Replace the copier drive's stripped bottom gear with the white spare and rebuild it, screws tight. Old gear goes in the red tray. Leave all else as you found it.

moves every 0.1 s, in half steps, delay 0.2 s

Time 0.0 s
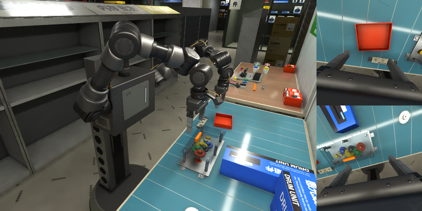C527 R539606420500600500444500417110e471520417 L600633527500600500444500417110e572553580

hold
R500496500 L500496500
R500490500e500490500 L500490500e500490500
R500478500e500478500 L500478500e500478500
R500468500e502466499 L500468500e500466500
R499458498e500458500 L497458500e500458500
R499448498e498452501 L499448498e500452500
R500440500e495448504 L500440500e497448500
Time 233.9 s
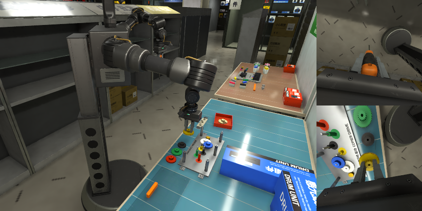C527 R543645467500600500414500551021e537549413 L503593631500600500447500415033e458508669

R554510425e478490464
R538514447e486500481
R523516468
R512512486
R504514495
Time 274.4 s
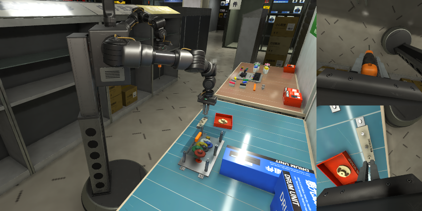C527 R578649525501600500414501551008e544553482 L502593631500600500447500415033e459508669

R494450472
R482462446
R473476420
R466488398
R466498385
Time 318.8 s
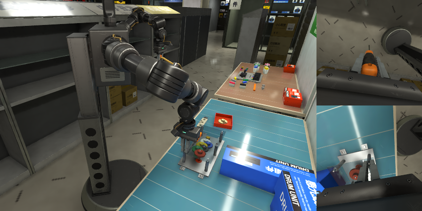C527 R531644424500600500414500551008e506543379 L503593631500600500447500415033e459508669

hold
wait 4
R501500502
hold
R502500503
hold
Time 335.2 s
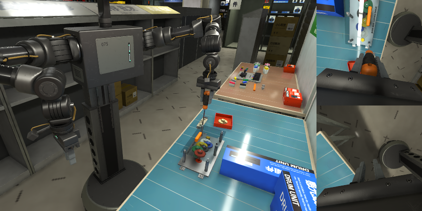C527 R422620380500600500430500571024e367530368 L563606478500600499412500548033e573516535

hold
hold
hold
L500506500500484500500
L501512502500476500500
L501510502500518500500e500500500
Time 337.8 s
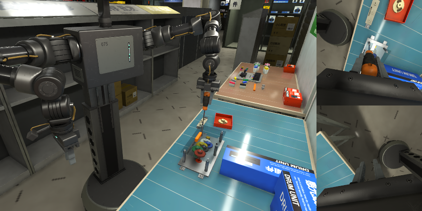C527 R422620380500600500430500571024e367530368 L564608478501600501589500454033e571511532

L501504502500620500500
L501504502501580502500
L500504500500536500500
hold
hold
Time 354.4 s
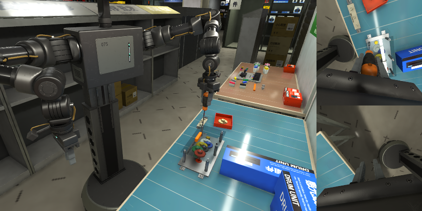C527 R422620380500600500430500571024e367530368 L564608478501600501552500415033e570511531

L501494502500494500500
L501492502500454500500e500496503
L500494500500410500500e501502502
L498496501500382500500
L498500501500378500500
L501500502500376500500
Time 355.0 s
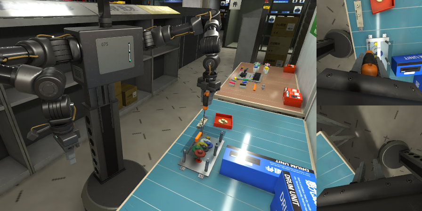C527 R422620380500600500430500571024e367530368 L564607478501600501574500433033e570510532

L500500500500374500500e505512504
L500500500500376500500
L498500501500376500500
L498500501500376500500
L498498501500376500500e504514505
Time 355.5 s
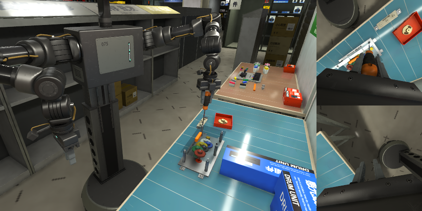C527 R422620380500600500430500571024e367530368 L564607478499600501598500520033e572514533

L500498500500376500500e500504500
L500498500500376500500e497490500
L500500500500374500500
L497500500500374500500e500502500
L498500501501376502500
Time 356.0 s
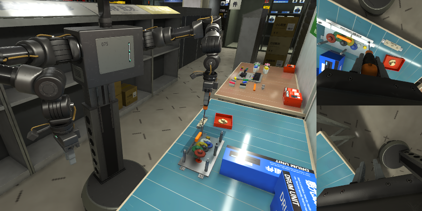C527 R422620380500600500430500571024e367530368 L564607478499600500522500597033e573516535

L500498500500376500500e497492500
L500498500500376500500
L499498498500376500500e499496498
L497500500500374500500
L500500500500374500500e499496498
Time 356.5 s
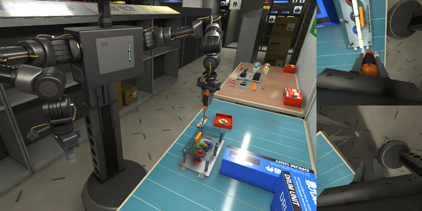C527 R422620380500600500430500571024e367530368 L564607478500600499427500568033e573516535

L500500500500376500500e498492497
L500500500500380500500
L500506500500404500500
L500510500500442500500
L500508500498512501500e499498498
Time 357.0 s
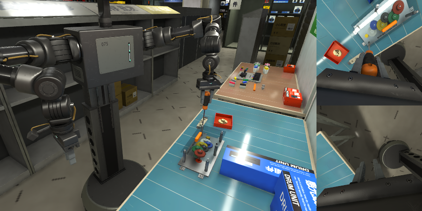C527 R422620380500600500430500571024e367530368 L563607478501600499404500472033e573516534

L498504501500574500500e496488498
L498504501500612500500
L498504501500624500500
L501504502501624502500
L501504502501622502500
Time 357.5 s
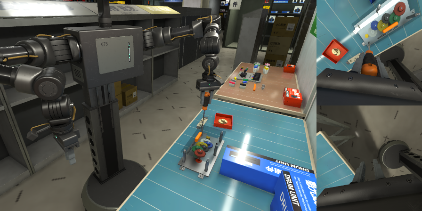C527 R422620380500600500430500571024e367530368 L563608478501600498401501487033e573516534

L500504503500622500500
L500504503500624500500
L500504503500624500500e495486494
L501504502500624500500
L501504502502624499500
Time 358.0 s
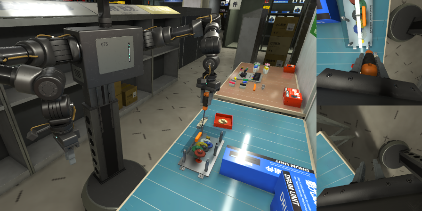C527 R422620380500600500430500571024e367530368 L563608478499600498428501570033e572515534

L500504500502622499500
L501504502500622500500
L501504502500622500500e500502497
L501504502500624500500
L501504502500624500500
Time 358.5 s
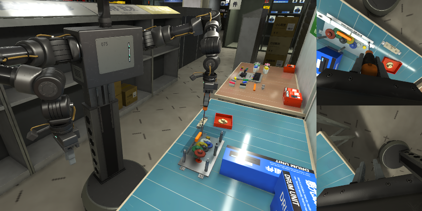C527 R422620380500600500430500571024e367530368 L563608478499600500521500598033e571512533

L501504502500624500500e500506497
L500504500500618500500
L500504500500582500500
hold
hold
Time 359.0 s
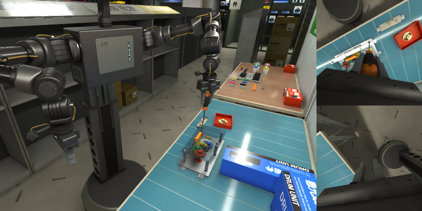C527 R422620380500600500430500571024e367530368 L564608478500600501596500527033e571512532

hold
L500504500500496500500
L500504500500488500500
L500498500500488500500
L501490502500488500500
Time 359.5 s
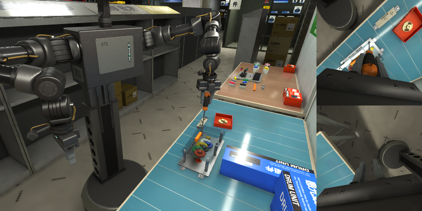C527 R422620380500600500430500571024e367530368 L564608478500600501599500513033e571512532

L501488502500456500500
L500490500500418500500
L497494500501392502500
L498494501501386502500e504508505
L500496500500386500500
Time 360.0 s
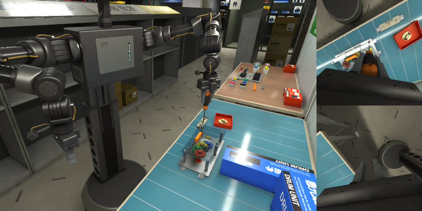C527 R422620380500600500430500571024e367530368 L564607478499600501590500543033e571512533

L500496500500386500500
L498496501500386500500
L498494501500386500500e502506506
L498496501502386499500e498492501
L500494500500386500500e496484501
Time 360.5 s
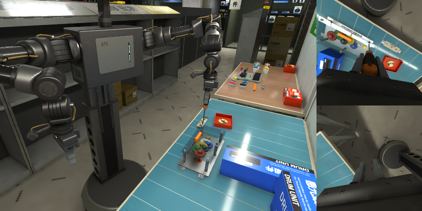C527 R422620380500600500430500571024e367530368 L563606478498600500526501596033e573515535

L499494498500386500500
L500494500500386500500
L500496500501386502500e500502500
L500496500501386502500e496486498
L499494498500388500500
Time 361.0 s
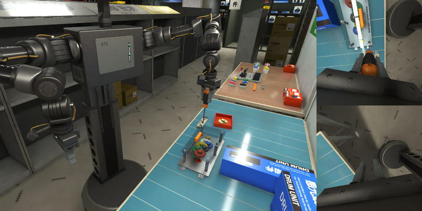C527 R422620380500600500430500571024e367530368 L563605478500600499429501571033e572515535

L499494498500386500500e499496498
L500496500500386500500
L502494499500392500500
L502490493500426500500e498496494
L504486482500460500500e490480480
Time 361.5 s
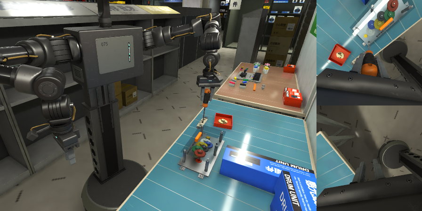C527 R422620380500600500430500571024e367530368 L563603478500600499401500483033e572514535

L509482456500478500500e482472456
L515482426500474500500e478482434
L520486400500466500500e472496409
L525494386500460500500e466508395
L526498381499458498500e458514387
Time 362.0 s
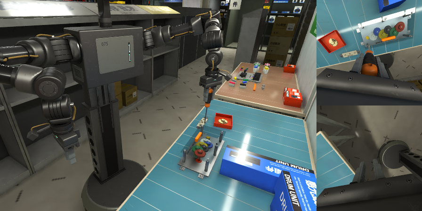C527 R422620380500600500430500571024e367530368 L565601472500600499416500446033e569510528

L527498382499458498500
L522502399499464498500
L519504418499472498500
L513508450499482498500
L508510474499490498500
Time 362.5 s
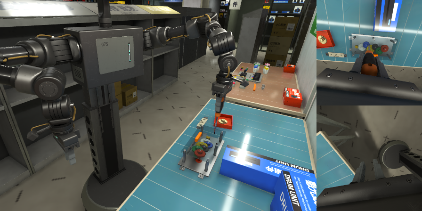C527 R422620380500600500430500571024e367530368 L571599443500600500440500420033e559514502

L505508494
L503504500500500500500
hold
hold
hold
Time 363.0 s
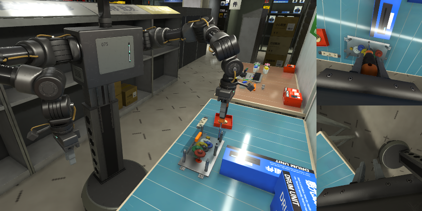C527 R422620380500600500430500571024e367530368 L573601436501600499447500415033e554518494

L500500500500542500500
L500502500500584500500
L500502500500610500500e494478502
L498504501500606500500
L498504501500578500500
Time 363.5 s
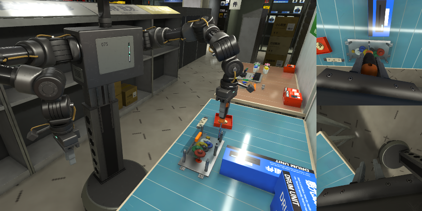C527 R422620380500600500430500571024e367530368 L573602436501600499427500431033e554517494

L497506502500548500500
L498508504500532500500
L498510504500536500500e509512508
L498512504498538501500e512516509
L498514504498536501500e509514506
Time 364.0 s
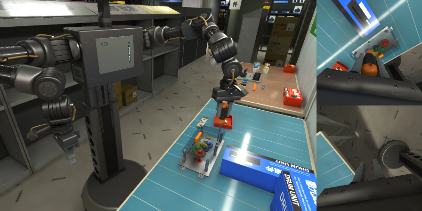C527 R422620380500600500430500571024e367530368 L573603436500600499402500482033e553514494

L498514501500524500500e503508500
L498514501500512500500
L499512498
L500510500500508500500
L498506501500544500500e500502500
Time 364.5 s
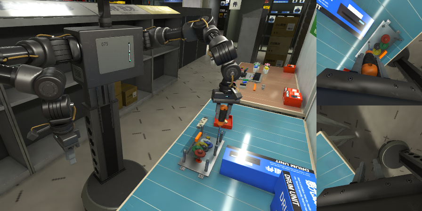C527 R422620380500600500430500571024e367530368 L572606436500600499400500508033e555517494

L500504503500584500500e501502502
L500504503500610500500e500506497
L501504502500616500500e500506497
L501504502500618500500e499506496
L501504502500618500500e499508496
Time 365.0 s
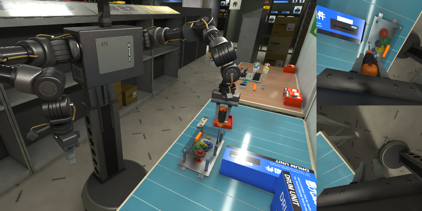C527 R422620380500600500430500571024e367530368 L572607436500600498410501543033e555518494

L501504502500618500500
L500504500500620500500e495502494
L500504500500620500500e496504495
L500504500500618500500e498508494
L501504502500618500500e499502498
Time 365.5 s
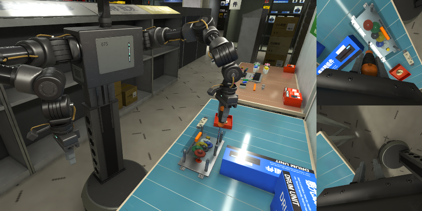C527 R422620380500600500430500571024e367530368 L573607437498600499496501600033e554518494

L501504502500618500500e498502497
L501504502500618500500
L501504502500618500500e496498495
L500504500500618500500e499500498
L500504500500618500500e500506497
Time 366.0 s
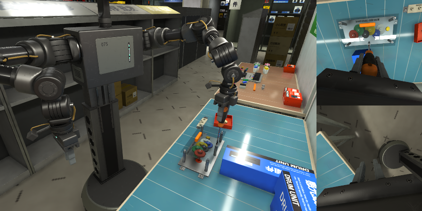C527 R422620380500600500430500571024e367530368 L573608436499600501581500559033e553518492

L500504500501618502500e499504498
L500504500501618502500e500504500
L500504500500618500500e501500502
L500504500500618500500e502500503
L500504500500618500500
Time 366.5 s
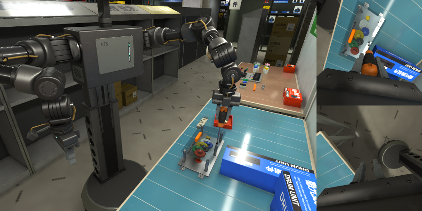C527 R422620380500600500430500571024e367530368 L573608436500600501594500465033e553518492

L500504500501610502500
L500504500501574502500
hold
hold
L500504503500500500500
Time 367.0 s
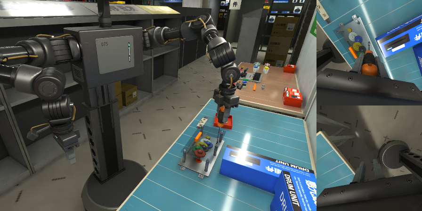C527 R422620380500600500430500571024e367530368 L573608436501600500536500407033e552515492

hold
hold
hold
L500498500
L500492500501492502500
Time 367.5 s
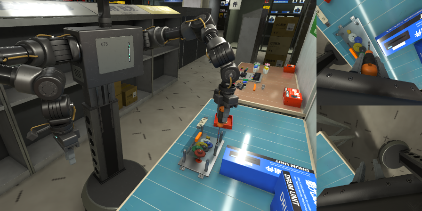C527 R422620380500600500430500571024e367530368 L572608436502600500530500404033e553515492

L501492502500454500500
L501494502500410500500
L500498503500382500500
L500498500500376500500
L501500502500376500500
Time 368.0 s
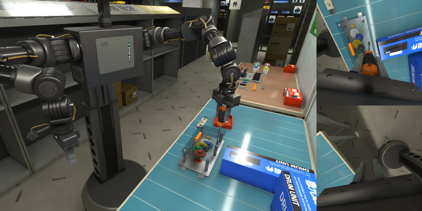C527 R422620380500600500430500571024e367530368 L573607436501600501563500423033e553516493

L500500500500376500500
L498500501500376500500e502508499
L498498501500376500500e499498498
L498498501500376500500e501498502
L498498501500376500500e504500505
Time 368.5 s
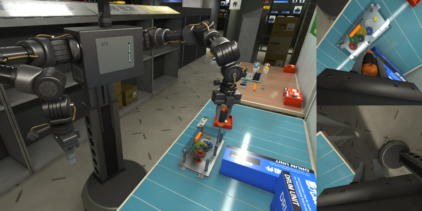C527 R422620380500600500430500571024e367530368 L573607436500600501599500516033e555522493

L501500502500374500500e504500505
L500500500500376500500e504500505
L498500501500376500500e505500506
L498498501501376502500e502500503
L498500501501374502500e502500503
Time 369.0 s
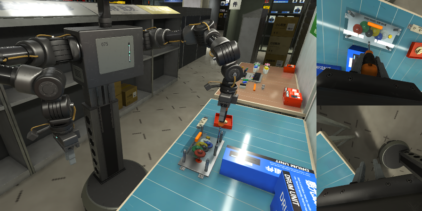C527 R422620380500600500430500571024e367530368 L573607436499600500536500593033e555522493

L500498500500374500500e504500505
L500500500500376500500e505500506
L500500500500376500500e502500503
L500500500500376500500e502500503
L498498501500374500500e502498503
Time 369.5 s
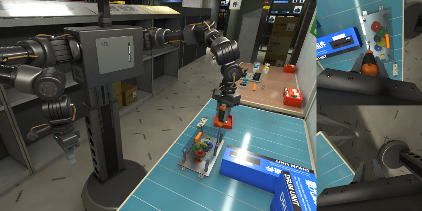C527 R422620380500600500430500571024e367530368 L572607436499600499437500578033e556522495

L498498501500374500500e501498502
L499498498500382500500
L499500498500422500500e499502498
L500500500
L500500500500494500500
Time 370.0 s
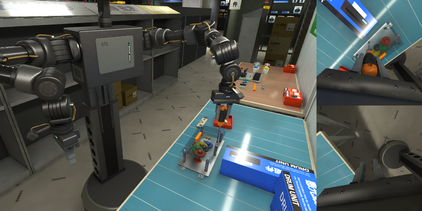C527 R422620380500600500430500571024e367530368 L572606436501600498401500488033e557522495

hold
hold
L500506503500484500500e500498500
L500510503500476500500
L500510503500518500500
L500504503500578500500
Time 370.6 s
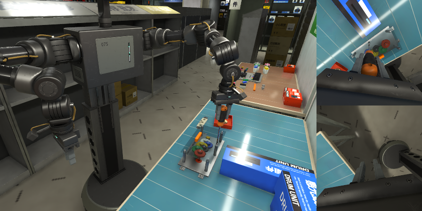C527 R422620380500600500430500571024e367530368 L572607436501600499402500481033e556522495

L498504501500616500500
L500504500501626502500
L500504500501628502500e491490492
L498504501501626502500
L498504501500628500500e498500497
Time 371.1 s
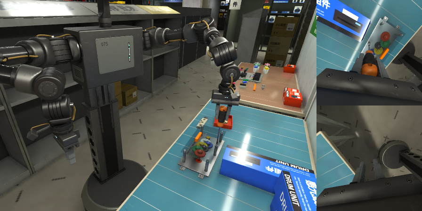C527 R422620380500600500430500571024e367530368 L572608437500600498406501534033e556519495

L500504503500628500500e499506496
L500504503500626500500e499506496
L501504502501626502500e495504494
L501504502501626502500e495504494
L501504502501628502500e494508489
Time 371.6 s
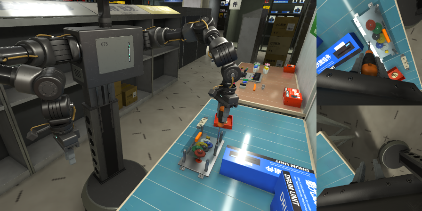C527 R422620380500600500430500571024e367530368 L572608437499600499473501596032e555518494

L498504501500626500500e498506494
L498504501500626500500e496502495
L500504503500626500500e496500495
L501504502501626502500e495502494
L501504502501626502500e496502495
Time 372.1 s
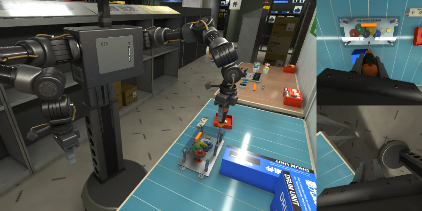C527 R422620380500600500430500571024e367530368 L572608437499600501577500564032e554518493

L500504500501626502500e498504497
L498504501500626500500e500504497
L498504501500626500500e502504499
L501504502500626500500
L501504502501620502500e498492501
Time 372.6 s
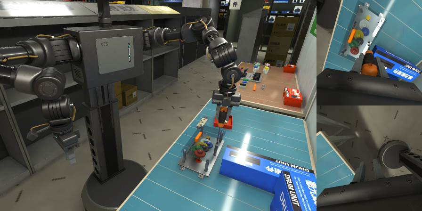C527 R422620380500600500430500571024e367530368 L573608436500600501597500476032e553518492

L501504502501580502500
L500504500503536500500
hold
hold
L500504503
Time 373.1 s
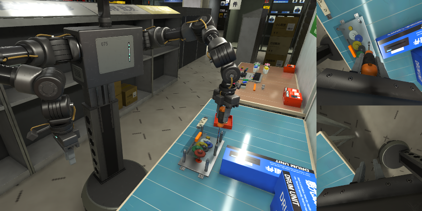C527 R422620380500600500430500571024e367530368 L573608436501600500544500410032e553517492

L500502503
L500496503
L500492503501474502500
L500492503501430502500
L500496503500392500500
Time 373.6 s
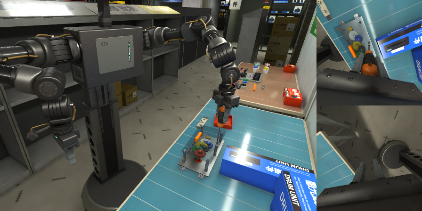C527 R422620380500600500430500571024e367530368 L573608436501600501543500410032e553517492

L500500500500378500500
L501500502500376500500
L500500500500376500500e503512500
L500498500502376499500e501500504
L498498501500376500500e499496498
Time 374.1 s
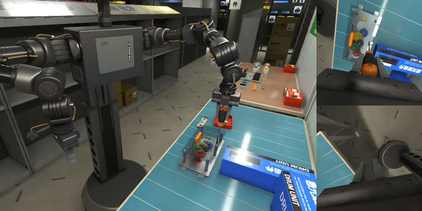C527 R422620380500600500430500571024e367530368 L573607437500600501595501468032e555521492

L498498501500374500500
L500500503500374500500e505500506
L500500500500376500500e502498503
L500500500500376500500e502496503
L497498500500376500500e505500506
